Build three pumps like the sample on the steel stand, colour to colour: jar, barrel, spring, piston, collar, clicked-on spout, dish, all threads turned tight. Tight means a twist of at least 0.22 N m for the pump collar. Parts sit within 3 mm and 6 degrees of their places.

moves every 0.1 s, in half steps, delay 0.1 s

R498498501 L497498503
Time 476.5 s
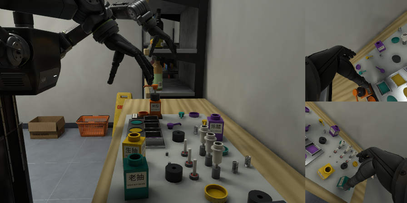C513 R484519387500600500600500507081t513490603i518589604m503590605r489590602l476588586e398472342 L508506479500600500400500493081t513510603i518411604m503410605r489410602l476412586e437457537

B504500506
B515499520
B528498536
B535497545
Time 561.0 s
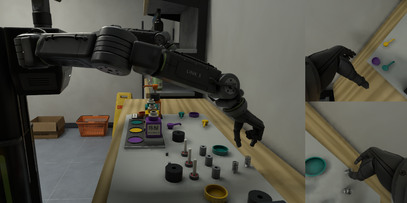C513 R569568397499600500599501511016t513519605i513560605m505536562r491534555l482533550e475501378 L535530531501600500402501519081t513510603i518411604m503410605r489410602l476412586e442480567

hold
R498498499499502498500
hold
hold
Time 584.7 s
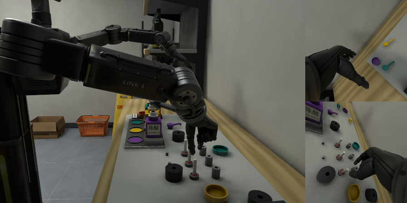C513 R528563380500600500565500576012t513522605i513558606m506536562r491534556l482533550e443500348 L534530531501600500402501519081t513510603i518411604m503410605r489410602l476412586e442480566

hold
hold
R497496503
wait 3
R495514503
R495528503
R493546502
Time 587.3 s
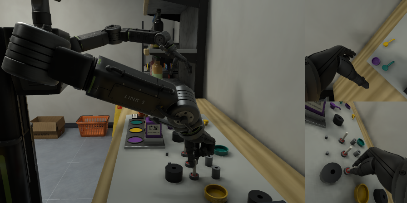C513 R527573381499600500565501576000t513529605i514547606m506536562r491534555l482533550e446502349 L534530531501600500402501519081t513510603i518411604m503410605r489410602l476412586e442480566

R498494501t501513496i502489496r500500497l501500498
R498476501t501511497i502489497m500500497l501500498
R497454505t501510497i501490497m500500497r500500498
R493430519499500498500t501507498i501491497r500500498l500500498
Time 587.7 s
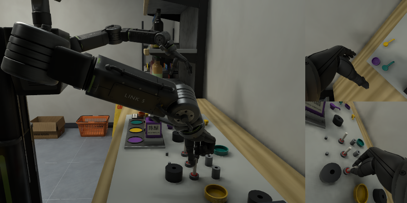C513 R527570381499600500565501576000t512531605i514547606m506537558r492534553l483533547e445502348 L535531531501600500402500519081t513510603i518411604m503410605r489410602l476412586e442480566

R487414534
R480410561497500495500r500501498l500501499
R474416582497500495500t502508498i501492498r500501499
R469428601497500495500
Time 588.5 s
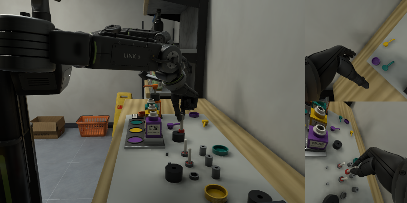C513 R519547409504600496566500576000t513530605i514547606m506537557r492535550l482534546e443497348 L534531531501600500402500519081t513510603i518411604m503410605r489410602l476412586e443480566

R461472624497500495500e548472529
R462474627497500495500i501489497l500501499e558468538
R462476627497500495500m500500499e564458548
R462478627497500495500
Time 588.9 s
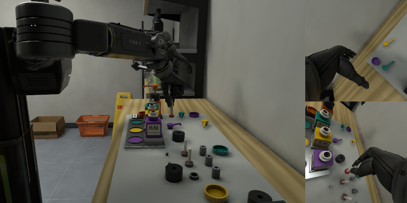C513 R513543430507600493566501575000t513531605i513547606m506537555r492535549l482535544e452491354 L534530531501600500402500519081t513510603i518411604m503410605r489410602l476412586e443480566

R460480626497500495500
R460480626497500497500
R460482626497500497500
R462484627497500495500
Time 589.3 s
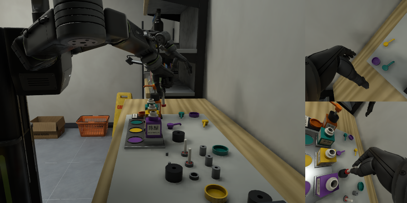C513 R506539451509599490566501575000t513530605i513546606m506537554r492535549l482535544e465484367 L534530532501600500402501519081t513510603i518411604m503410605r489410602l476412586e442480566

R462486627497500495500e567460607
R462488627497500495500e561462620
R461490624497500495500e552466623
R464492613497500495500t502510497i502490497e542476617
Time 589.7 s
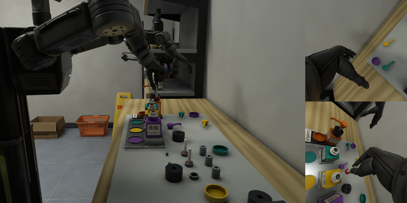C513 R500537473512599488566501575000t513530605i513546606m506537554r492535549l482535544e475477387 L534531532501600500402501519081t513510603i518411604m503410605r489410602l476412586e442480566

R468494597499498496500t502511497e529482601
R477496572499498496500t502509497i501492497
R482498551t502508498i501493498m500500501r500500501l500499501
R488498528499500498500m500500502
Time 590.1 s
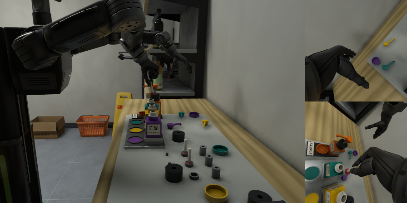C513 R496537488515598487565501576000t513529605i514545606m506537554r492535549l482535544e479474402 L534531532501600500402501519081t513510603i518411604m503410605r489410602l476412586e442480566

Ri501494498
Rr500499501l501500501
hold
hold
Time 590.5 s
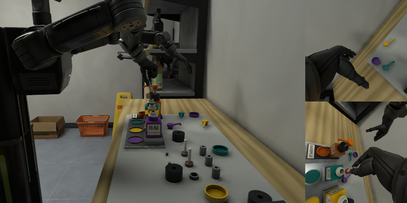C513 R495537489515598486565501576000t513528606i514545606m506537556r492535550l482534545e480474404 L534531532501600500402501519081t513510603i518411604m503410605r489410602l476412586e442480566

hold
hold
R499500496
R500500494
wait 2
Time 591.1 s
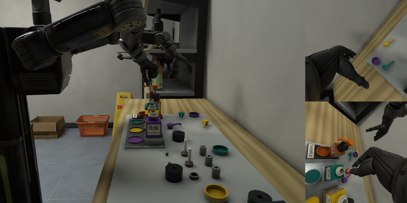C513 R495537489515598486565501576000t513528606i514545606m506537556r492534550l482534546e480474404 L534531532501600500402501519081t513510603i518411604m503410605r489410602l476412586e442480566

hold
hold
R501512504502500507500
R502524507505502512500
R501530504
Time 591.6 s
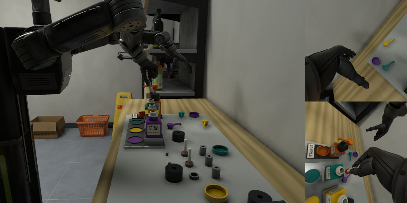C513 R495538489513598487565502576000t513528606i514545606m506537556r492534550l482534546e480476404 L534530532501600500402501519081t513510603i518411604m503410605r489410602l476412586e442480566

R499528502
R498520499501500502500
R498514499
R496508499
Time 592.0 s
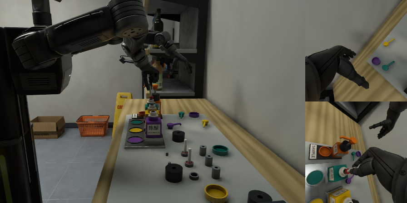C513 R496543490509599488566503575000t513528606i514545606m506537556r492534550l482534546e481478404 L534531532501600500402501519081t513510603i518411604m503410605r489410602l476412586e442480566

R496504501t501510497m500499501
R496502499503500503500
R501500498508500508500
R504502493513500514500
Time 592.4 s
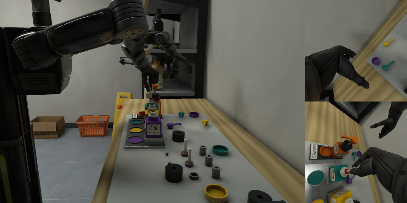C513 R495544490508599489566503575000t513528606i514545606m506537557r492534550l482534546e481480403 L534531532501600500402501519081t513510603i518411604m503410605r489410602l476412586e442480566

R507506489516500519500
R509510488518500519500
R507514489516500519500
R504514493511500511500
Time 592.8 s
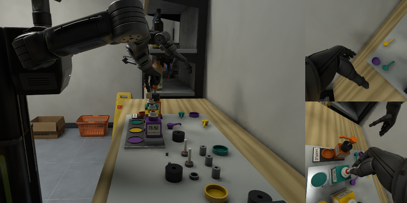C513 R497545489497600498565503576000t513528606i514545606m506536557r492534550l482534546e481484397 L534531532501600500402501519081t513510603i518411604m503410605r489410602l476412586e442480567

R501514496507500506500
hold
hold
hold
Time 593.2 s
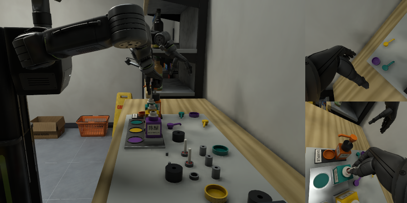C513 R497547488493600502565503576000t513528606i514545606m506536557r492534550l482534546e481486396 L534531532501600500402501519081t513510603i518411604m503410605r489410602l476412586e442480567

hold
Rt500505499i500498500
Rt500501500i500501500
Rt500499500
Rt500498500i500501500
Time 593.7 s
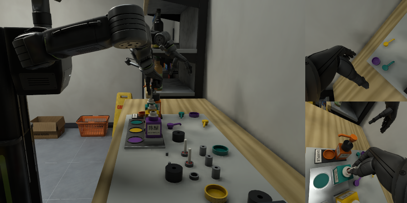C513 R497547488493600502565503576001t513528606i514547606m506536557r492534550l482534546e481486396 L534531532501600500402501519081t513510603i518411604m503410605r489410602l476412586e442480567

Rt501497500i500501500
R498496499t501497499i500502500
R498478499t500494499i499508499m500500502r500500502l500500501
R499460496t499493499i499510499m500500503l500499502e493474496
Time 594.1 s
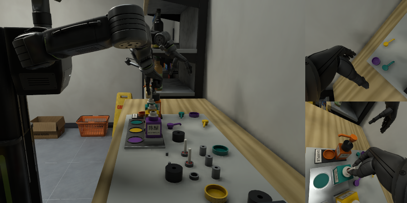C513 R497547488493600502565503576005t514525605i514548606m506536557r492534550l482534546e481486395 L534531532501600500402501519081t513510603i518411604m503410605r489410602l476412586e442480566

R507450475t499497499m500500502r500500503l500499503
R516454446499498498500m500500502
R526478416m500500502l500499502
R536502396499496498500t500501500r500500502l500500501
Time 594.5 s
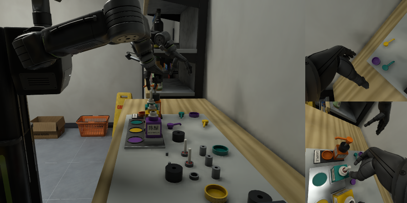C513 R499540483494600502565503576013t513521604i513557605m506536560r492534553l482533549e478482388 L534531532501600500402501519081t513510603i518411604m503410605r489410602l476412586e442480567

R539522384m499500502l500500501
R540532382499496498500e455528413
R540538382499496498500
R539540386499496498500i500499500
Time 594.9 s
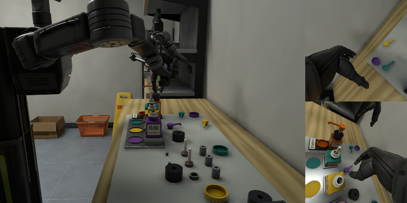C513 R506543464495600501563502577013t513521604i513558605m505536562r492534555l482533550e470487372 L535531532501600500402501519081t513510603i518411604m503410605r489410602l476412586e442480566

R539542386499496498500r500499500
R539542386
R541544385499498496500
R539544386499498496500e457526458
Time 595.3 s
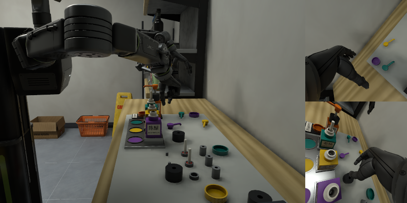C513 R514551444496600501562501579013t513521604i513557605m505536562r492534555l482533550e462494361 L534530532501600500402501519081t513510603i518411604m503410605r489410602l476412586e442480566

R539544386497496495500
R537542390
R535538400499496498500
R529532413499496498500
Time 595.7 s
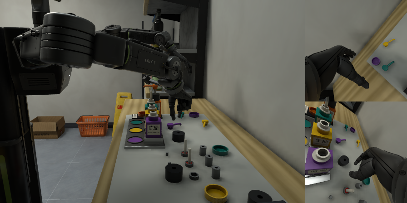C513 R521558424498600501560500580013t513521604i513557605m505536562r492533555l482533550e455498355 L534530531501600500402501519081t513510603i518411604m503410605r489410602l476412586e442480566

R522524433
R514518454499498498500
R507508475
R503502490
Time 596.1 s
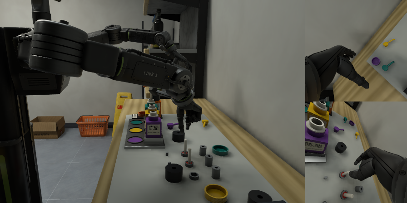C513 R526563413499600501559500581013t513521604i513557605m505536562r492533555l482533550e453500354 L534530531501600500402501519081t513510603i518411604m503410605r489410602l476412586e442480566

hold
R498498501
hold
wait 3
R497498503
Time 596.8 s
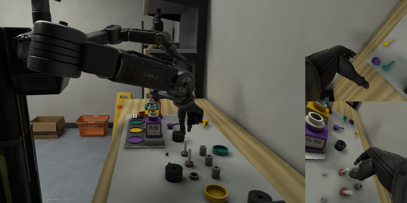C513 R526563412500600500559500581013t513521604i513557605m505536562r492533555l482533550e453501353 L534530531501600500402501519081t513510603i518411604m503410605r489410602l476412586e442480566

hold
hold
R497498503
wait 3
R498512501
R497528503
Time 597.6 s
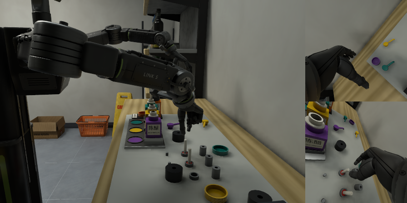C513 R526563413500600500559500581013t513521604i513557605m505536562r492533555l482533550e453501354 L534530531501600500402501519081t513510603i518411604m503410605r489410602l476412586e442480566

R495544503499500498500
R495550503
R496542501
R496528501e513502507
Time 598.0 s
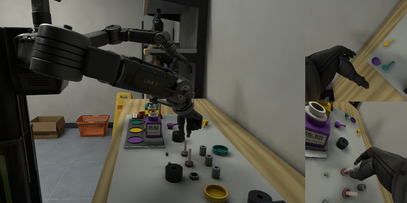C513 R526571413500600500559500581013t513521604i513557605m505536562r492533555l482533550e455503355 L534531531501600500402501519081t513510603i518411604m503410605r489410602l476412586e442480566

R498512501500500500500
hold
hold
hold
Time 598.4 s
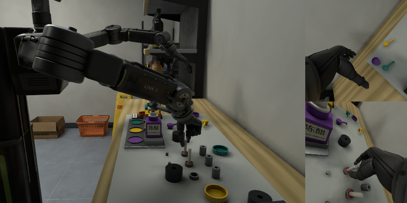C513 R526573413500600500559500581013t513522604i513557605m505536562r492533555l482533550e455502355 L534530531501600500402501519081t513510603i518411604m503410605r489410602l476412586e442480566

Rt500502500i500497500
Rt500505500i500495500
hold
Rt500504500i500495500
Rt500504500i501495500
Rt500504500i501495500
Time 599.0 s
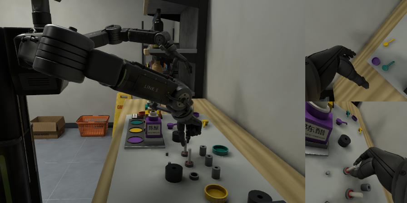C513 R526573413500600500559500581005t513526604i513552605m505536562r492533555l482533550e455502355 L534530531501600500402501519081t513510603i518411604m503410605r489410602l476412586e442480566

Rt500504500i501495500
Rt500504500i500495500
Rt500502499i500496499
R498496501t501507498i501492497m501500498r500501498l500500499
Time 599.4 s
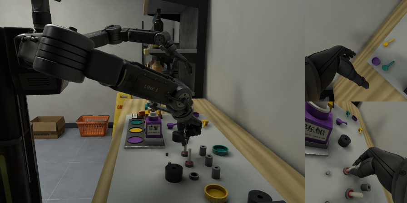C513 R526573413500600500559500581001t513529605i514548606m505536562r492533555l482533550e455502355 L534530531501600500402501519081t513510603i518411604m503410605r489410602l476412586e442480566

R495480503m501500497r500500497l501500498
R494458509t500510497i501492497
R482436528499496498500m500500497r500500498l501500498
R468424550497492495500m500500497r500500498l500500498
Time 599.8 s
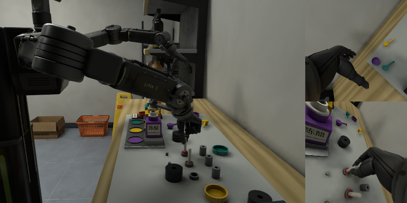C513 R525569414501600500559500581000t513529604i513547605m506536560r492534553l482533548e454501354 L535531531501600500402500519081t513510603i518411604m503410605r489410602l476412586e442480566

R456418571496490493500t501508498r500500498
R449414584494488492500
R445414591494486492500m500500497r500501498l500501498
R444416595494486492500e523464521
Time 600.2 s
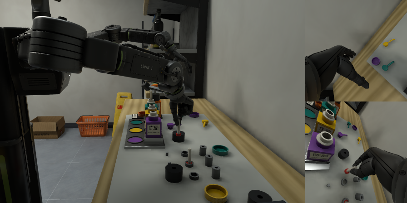C513 R518555425505600497553500585000t512529605i513547605m506536557r492534551l482533546e454497354 L534530531501600500402500519081t513510603i518411604m503410605r489410602l476412586e442480566

R441422596494486492500e528460526
R440426600496486491500e534458534
R437436603496486491500m500501499r499501499l500501499
R437446605496486491500
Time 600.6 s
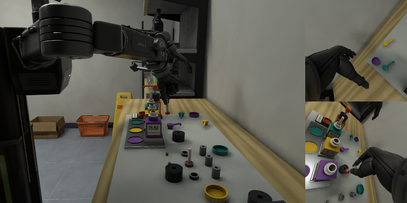C513 R509542442511599494546500589000t512529605i513547605m506537555r492535549l482534545e459490359 L534531532501600500402500519081t513510603i518411604m503410605r489410602l476412586e442480566

R438466600496486491500
R446482587496486491500
R457494567498488491500
R469500548498490493500e526484536
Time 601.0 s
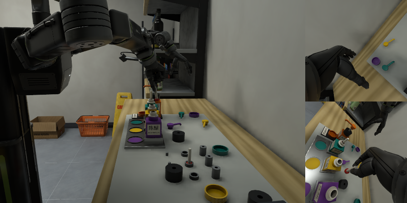C513 R499536458517598493539500592000t512529605i513547605m506538554r491535548l482535544e467485368 L534531532501600500402501519081t513510603i518411604m503410605r489410602l476412586e442480566

R480502528
hold
hold
hold
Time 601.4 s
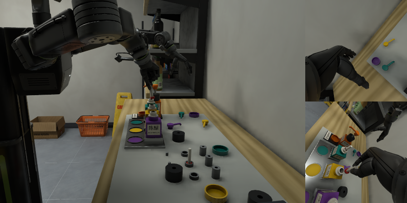C513 R496537463520598492536500593000t512529605i513547605m506538554r491535548l482535544e468484371 L534531532501600500402501519081t513510603i518411604m503410605r489410602l476412586e442480566

hold
hold
Rt502509498
R498500499
R499500498
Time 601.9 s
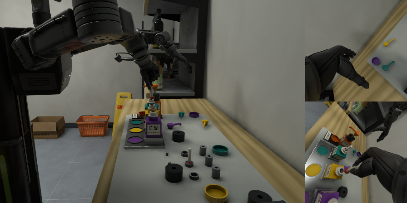C513 R496537463520598492536500593000t513530605i513547605m506538554r491535548l482535544e468484371 L534531532501600500402501519081t513510603i518411604m503410605r489410602l476412586e442480566

hold
hold
hold
R497510503
R497522505
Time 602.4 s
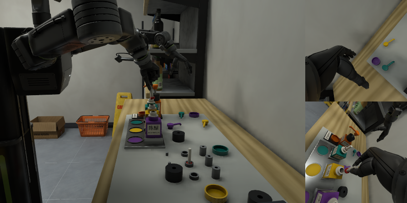C513 R496537463520598493536500593000t513530605i513547605m506538554r491535548l482535544e468484371 L534531532501600500402501519081t513510603i518411604m503410605r489410602l476412586e442480566

R497530503
R496528501499500502500
R496520499
R496514501
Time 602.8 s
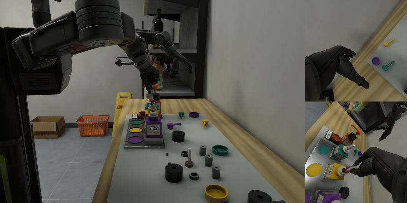C513 R496542463519598492536500593000t513530605i513547605m506538554r491535548l482535544e469486371 L534531532501600500402501519081t513510603i518411604m503410605r489410602l476412586e442480566

hold
R496506501
R498502499501500504500
R500500500504500509500
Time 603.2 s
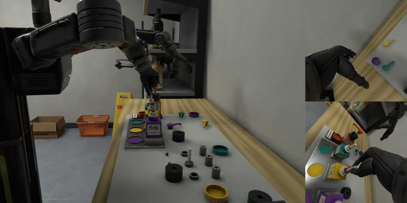C513 R496543463519598492536501593000t513530605i513547605m506538554r491535548l482535544e470487372 L534530532501600500402501519081t513510603i518411604m503410605r489410602l476412586e442480566

R505500497508500517500
R509504496511500522500
R512510495510500523500
R512514495508500523500
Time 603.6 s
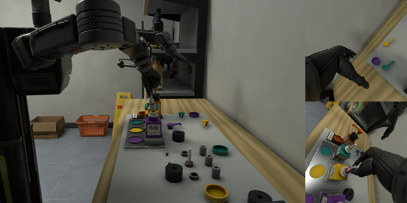C513 R497544463509600497536500593000t513530605i513547605m506538554r491535548l482535544e469489370 L534530532501600500402501519081t513510603i518411604m503410605r489410602l476412586e442480566

R507516496506500516500
R502514499
hold
hold
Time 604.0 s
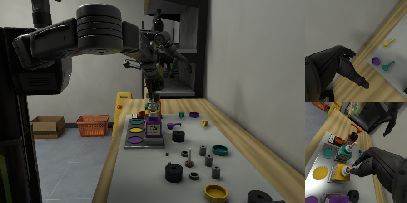C513 R498546463500600500535500594000t513530605i513547605m506538554r491535548l482535544e469490370 L535531532501600500402501519081t513510603i518411604m503410605r489410602l476412586e442480566

hold
Rt500507498i501494499
Rt500502499i500498499
Rt500499500i500500499
